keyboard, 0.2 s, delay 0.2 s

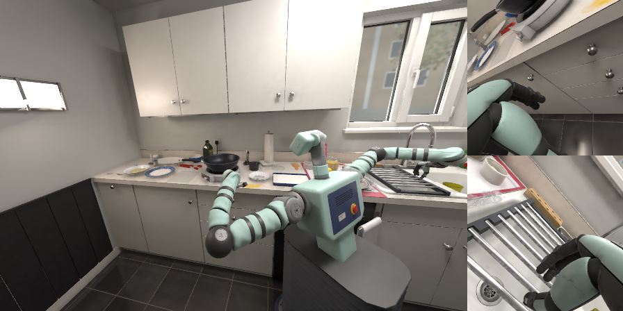R 1092 431 884, 2 99 16, 22 -16 96, 25, tips 13 20 104, 18 59 105, 4 58 105. L -65 486 772, 0 100 0, 51 0 -86, 81, tips 13 10 103, 18 -89 104, 3 -89 105. Base. Camera 527, -1 28 96, 100 5 0

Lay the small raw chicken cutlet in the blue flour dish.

-
